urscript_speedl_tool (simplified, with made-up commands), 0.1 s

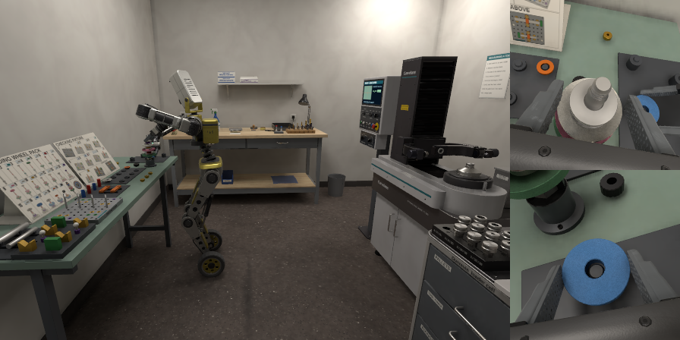R -831 482 2135, -3 64 -76, -100 0 4, 69. L -782 332 1998, -76 64 4, 5 0 100, 68. Base. Camera 501, 0 27 96, 100 0 0

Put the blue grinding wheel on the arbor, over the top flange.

right: speedl(in_tool([0.000, 0.000, 0.000, 0.00, 0.00, 0.00]), a=5)
right: rq_move(118)
left: speedl(in_tool([0.000, 0.000, 0.000, 0.00, 0.00, 0.00]), a=5)
left: rq_move(98)
set_base([0.000, 0.000, 0.00])
